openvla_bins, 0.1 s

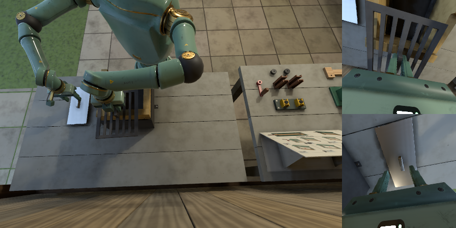R -529 -81 911, 0 35 94, -100 6 -2, 55. L -231 -22 715, 0 35 94, 100 -6 3, 12. Base. Camera 1645, 0 -35 -94

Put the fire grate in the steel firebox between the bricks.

128 128 128 128 128 128 127 129 110 135 128 129 129 0 128 128 128
